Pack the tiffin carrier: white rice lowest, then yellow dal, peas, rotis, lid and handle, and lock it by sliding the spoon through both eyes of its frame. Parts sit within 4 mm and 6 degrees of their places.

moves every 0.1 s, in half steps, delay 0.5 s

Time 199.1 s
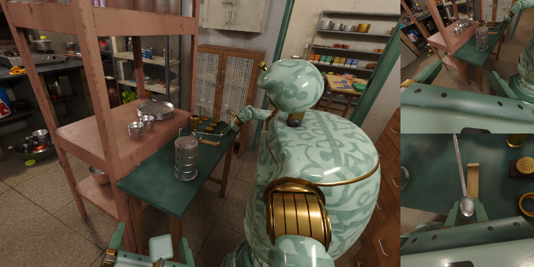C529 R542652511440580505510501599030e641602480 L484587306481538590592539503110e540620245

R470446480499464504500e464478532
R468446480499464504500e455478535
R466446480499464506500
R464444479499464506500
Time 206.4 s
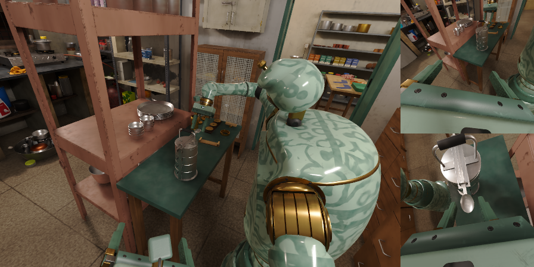C529 R504619467476584452411501546050e589573505 L484587306481538590592539503110e540620245

R526452547
R517468531
R508484516
hold
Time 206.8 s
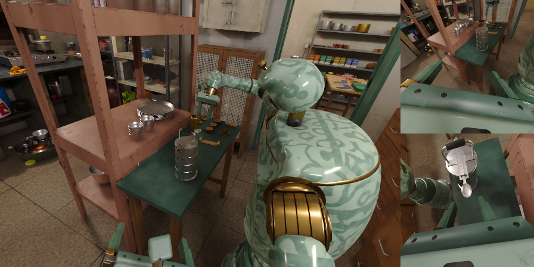C529 R510606479476584452411501546050e594573504 L484587306481538590592539503110e540620245

hold
hold
hold
hold
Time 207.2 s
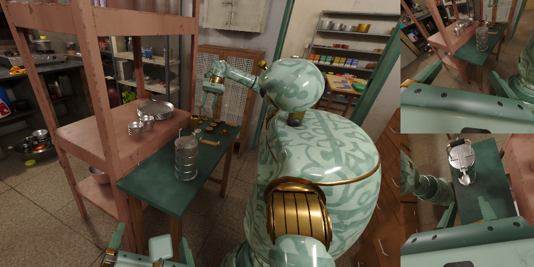C529 R516595489476584452411501546050e596572504 L484587307481538590592539503110e540620245

hold
hold
hold
hold
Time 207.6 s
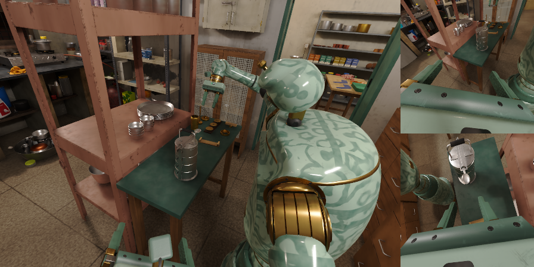C529 R516595490476584452411501546050e596572504 L484587306481538590592539503110e540620245

hold
hold
hold
hold
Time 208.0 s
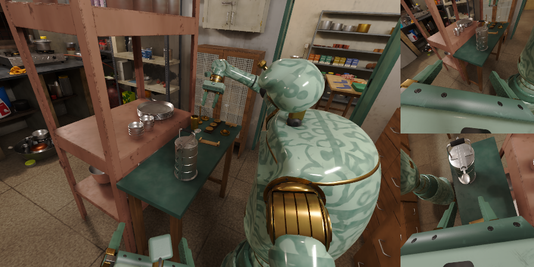C529 R516595490476584452411501546050e596572504 L484587306481538590592539503110e540620245

done
